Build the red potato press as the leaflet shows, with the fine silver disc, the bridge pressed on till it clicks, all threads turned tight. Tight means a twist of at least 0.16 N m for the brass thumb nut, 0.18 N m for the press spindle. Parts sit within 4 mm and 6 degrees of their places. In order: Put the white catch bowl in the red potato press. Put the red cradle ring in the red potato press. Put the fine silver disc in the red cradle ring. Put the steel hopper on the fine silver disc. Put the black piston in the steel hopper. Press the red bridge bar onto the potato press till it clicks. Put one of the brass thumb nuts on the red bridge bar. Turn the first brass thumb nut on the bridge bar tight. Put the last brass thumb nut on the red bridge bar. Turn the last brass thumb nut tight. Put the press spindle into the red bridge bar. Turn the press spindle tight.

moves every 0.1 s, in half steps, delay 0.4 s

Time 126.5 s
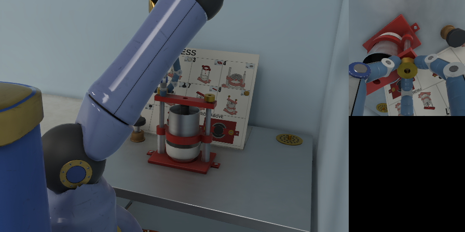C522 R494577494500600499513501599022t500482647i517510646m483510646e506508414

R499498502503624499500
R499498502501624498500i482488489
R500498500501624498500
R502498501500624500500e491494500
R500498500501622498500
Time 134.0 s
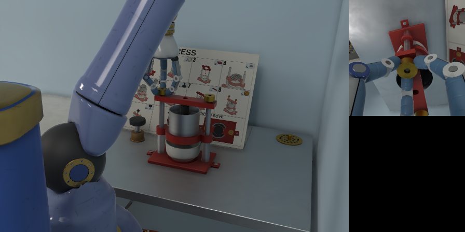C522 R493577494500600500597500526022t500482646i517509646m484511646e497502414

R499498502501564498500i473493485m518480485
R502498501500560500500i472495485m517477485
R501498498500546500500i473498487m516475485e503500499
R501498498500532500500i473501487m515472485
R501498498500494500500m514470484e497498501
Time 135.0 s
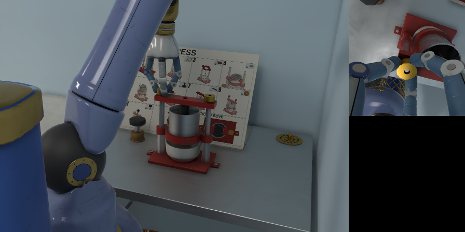C522 R494577494500600500587500451022t500482646i517504645m486515646e494501414

R499498497t500505498i493500498m505493497
Rt500499500i501500500m499500500
Rt500499500i501501500m499500500
Rt500498500i501502500m498500500
Rt500498500i501502500m498500500
R500498500t500494500i503505500m494501500
Rt500494500i505507500m493500500
R500492500t500496500i502506500m495498500
R501478498t500493500i506507500m492500500
R495472502t500489500i509508501m489503500
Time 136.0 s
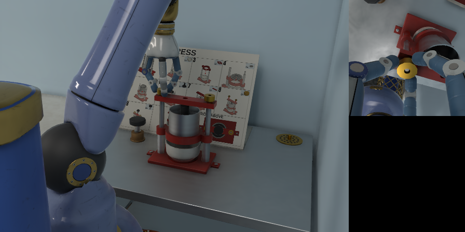C522 R493577494500600500587500451032t500476647i522507646m482517646e493501414

R484476511t500486500i512509501m487506500
R468488523500492500500e510516522
R449496541500474500500
R439512554500448500500t500498500m497501500
R437532564500422500500
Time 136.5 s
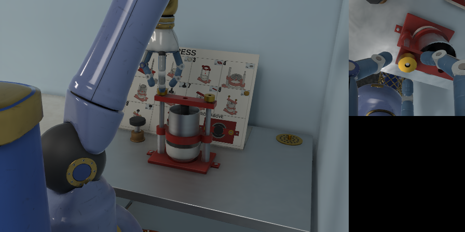C522 R492572495500600500587500451055t500464647i531517647m470519647e493500414

R448552562500404500500
R463568558500396500500
R473580551502396501500
R477586547501402503500
R481580542502416501500
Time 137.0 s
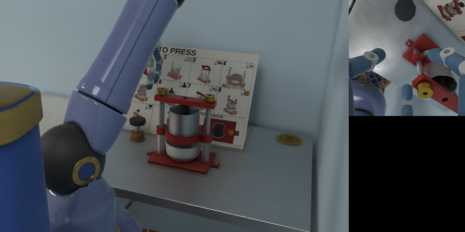C522 R478578508501600499600499501067t500458647i536521647m464521647e496511429

R485564533502438501500
R488542521502462501500
R496520509
R499504502501496498500
hold
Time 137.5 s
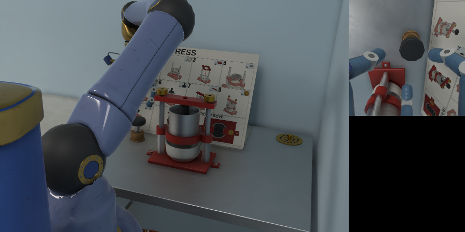C522 R472597520500600499570500572068t500458647i536521647m464521647e499527444

hold
R504510500502484501500t500504500i497498500m503498500
R510518498501464503500t500507499i491495498m508495499
R512524497499450502500t500502500i498499500m502499500
R510526498500444500500t500506499i493496498m507496499
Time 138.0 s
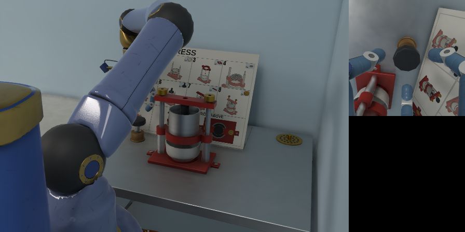C522 R472600521501600500564500577068t500458647i536521647m464521647e499529445

R505530498500454500500t500499500i502501500m499501500
R504530500500472500500i502501500
R503528499500488500500
R500522500
R498514499
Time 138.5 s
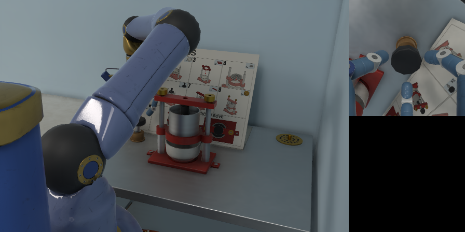C522 R474606521500600500529500596053t500465646i529517646m470518646e503533445

hold
hold
hold
R502498501t500504500i496498500m503498500
R502496501
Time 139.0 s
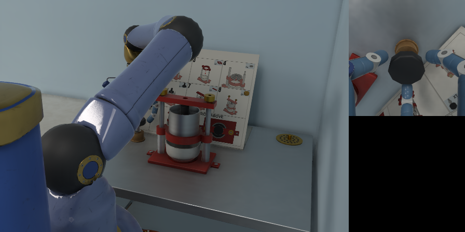C522 R474611521500600500524500597059t500462646i533519646m468519646e504535446

Rt500504500
Rt500504500i497498500m503498500
Rt500504501i497498501m503498501
Rt500501501i497498501m503498501
Rt500498500i496498500m503498500
R500498500t500504499i496498499m503498499
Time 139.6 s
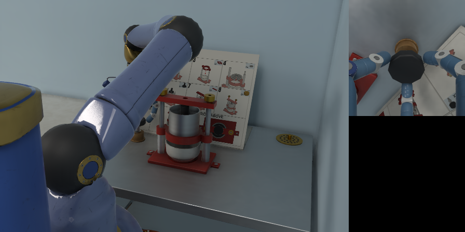C522 R474611521500600500524500597050t500468646i528517646m471517646e504535446

R500478500t500510497i490494496m509494496
R501454498500494500500t500515495i484491493m516491493
R506434496500470500500t500514495i483490492m517491493
R515422491500442500500i484490493
R530416483500418500500
R542416475498404499500
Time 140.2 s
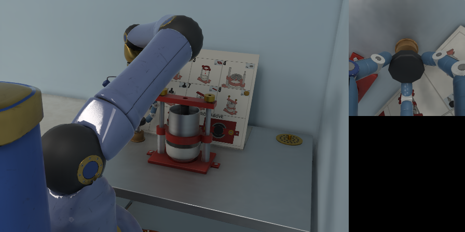C522 R474608521500600500524500597046t500469647i526516647m473515646e504533445

R549422469498396499500
R550430466498394499500
R550434461498394499500
R551434459498394499500
R552436457498394499500
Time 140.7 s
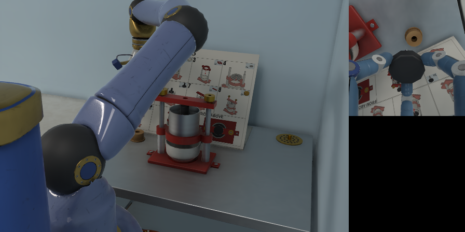C522 R481587517500600501461499592045t500470646i526515646m474515646e508529438

R553438456500394500500
R552444451498394499500e521484457
R552454447498394499500e517472448
R548472442498400499500e519476443
R544488441498408499500e523486438
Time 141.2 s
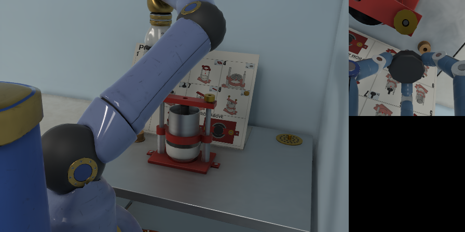C522 R495569505500600501401500511045t500470646i526515646m474515646e516526428

R534498447498426499500e520490445
R525502459500446500500e517494457
R512502477499472502500
hold
R500500500i484491494
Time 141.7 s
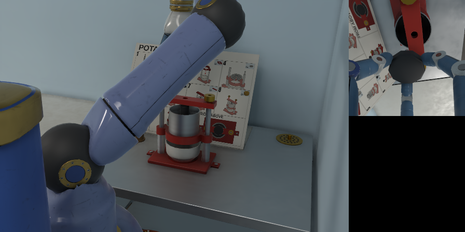C522 R507562491500600501426500433045t500470646i526515646m474515646e521521413

hold
hold
R501504503498500499500
R501510503
R499512502
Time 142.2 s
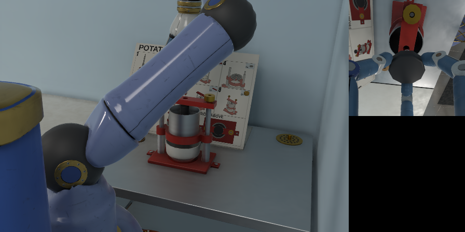C522 R509563488499600500434500425045t500470646i526516646m474515646e523521410

R499510502501500498500
R499510502
R500510500
R501512498
R500512500m517492494
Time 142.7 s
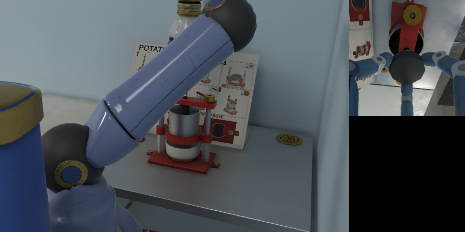C522 R509565489500600500434500425045t500470646i526516646m474515646e523522411

R500508500500528500500
R500504500500572500500
R500504500500604500500i483492493
R500504500501616498500
R500502500501618498500
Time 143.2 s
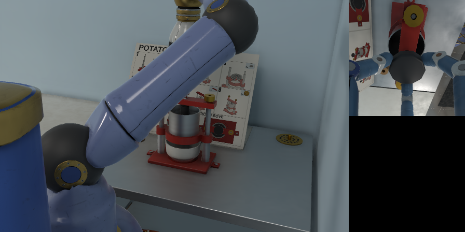C522 R509568489500600500425500434045t500470646i526515646m474516646e523522410

R500502500500616500500
R501504498500616500500
R498502499501616498500
R498502499501616498500
R498504499500616500500
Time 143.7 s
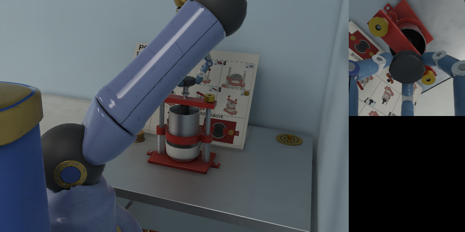C522 R509568489500600500404500529045t500470646i526516646m474516646e516514408

R498504499500616500500
R498502499501616498500
R498502499501616498500
R498502499500616500500
R500502500502616501500
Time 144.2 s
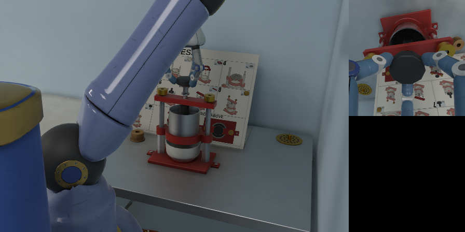C522 R509568488500600499467501594045t500470646i526516646m474516646e508506407

R498504499501616498500
R498504499501616498500e464482506
R499502502500614500500i483493494m516490493
R499502502500614500500e485494504
R500504500501616498500e496498500
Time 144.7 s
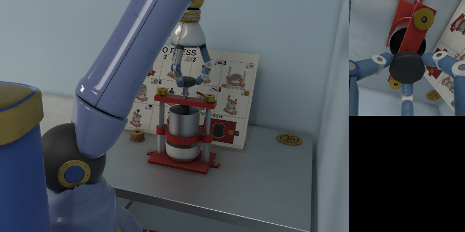C522 R509568488501600500565500576045t500470646i526516646m474517646e500501408

R500504500501616498500i483492494m516491494
R500502500501616498500e500500500
R500502500501616498500e504502500
R500504500501616498500
R500504500500616500500
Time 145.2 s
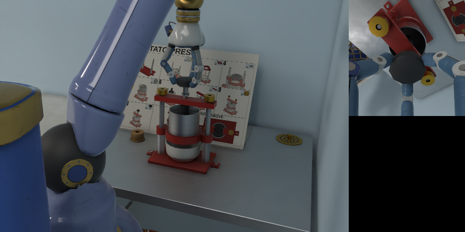C522 R509568489500600500599500483045t500471646i526517646m474517646e495499409

R500502500500614500500
R501504498501608498500
R499504497501596498500e465490509
R501504498500568500500e452486514
R501502498500534500500
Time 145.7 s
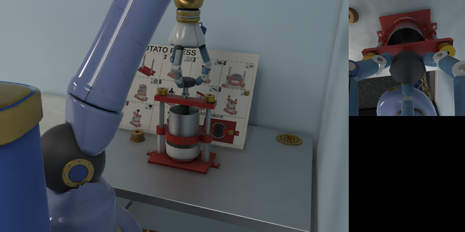C522 R509569489500600500536500407045t500471646i526517646m474517646e493499410

hold
hold
hold
R499502497498494499500t500507498i490496497m509495497
R499502497500486500500t500501500i499500500m501499500
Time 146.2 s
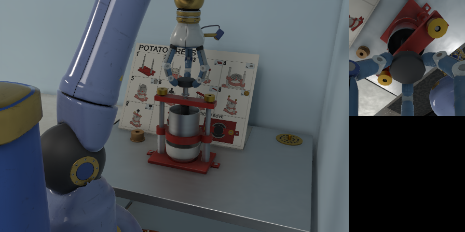C522 R509569489500600500486500401045t500470646i526516646m474516646e486497411

R501502498500470500500t500499500i501500500m499501500e518504495
R501504498499452502500t500499500i502501500e533510491
R500504500499424502500t500499500i502501500m499502500e544514489
R500500500500398500500t500498500i502501500m498502500
R501498498500386500500i502501500m497502500
R498500499499382502500t500498499m498501500
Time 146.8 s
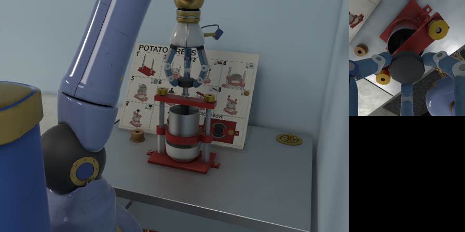C522 R509569488500600500505500400049t500467646i527517646m472517646e489497410

R500500500499382502500t500499500i502500500
R502500501500384500500t500499500m499500500
R500500500500384500500e528514497
R500500500499382502500t500499500i501500500
R500500500499382502500
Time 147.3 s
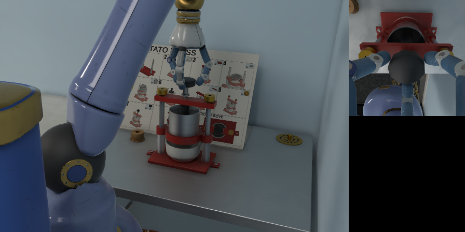C522 R509569488500600500581500441054t500465646i529519646m470519646e499501408

R500500500499384502500
R500500500500384500500
R500500500500382500500
R500500500500382500500e527522503
R500500500497384501500
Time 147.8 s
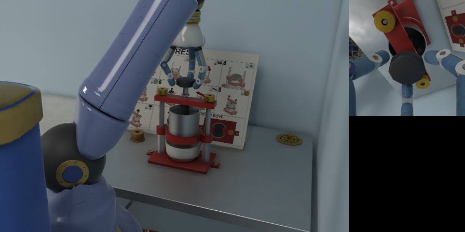C522 R509569488500600500591500542056t500464646i531518646m469519646e507506407

R500500500498384499500
R500500500500382500500
R500500500499382502500
R499500502497382501500
R499502502498384499500
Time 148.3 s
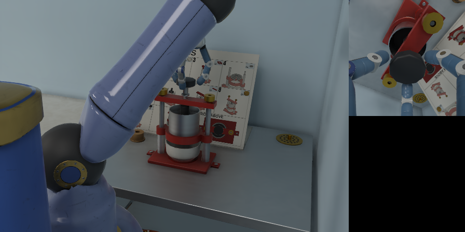C522 R509569488500600500498500600056t500464646i531518646m469519646e515513407

R500502500500384500500
R501500498500384500500
R500500500500390500500
R497500501500428500500
hold
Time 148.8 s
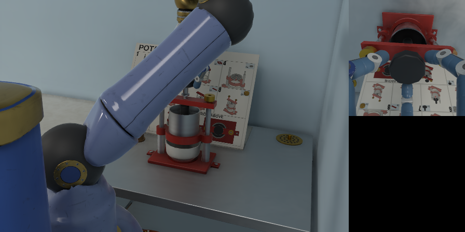C522 R509569488500600500417500556056t500464646i531518646m469519646e523521409

hold
hold
R502500501500518500500t500504500i496497500m504497500e499500502
R501502503500532500500
R499500502500532500500t500504500
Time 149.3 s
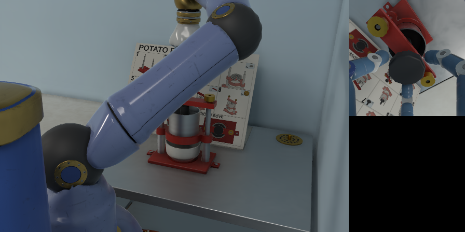C522 R509569488500600500400500496056t500464646i531518646m469519646e525525411

R500500500500524500500t500504500i500501500m504498500
R500500500500526500500t500499500i500501500m504498500
R500500500500538500500t500501500i498500500m501500500
R498500499500568500500t500505499i491495498m506496498
R501500498500598500500t500511497i485491495m511492495
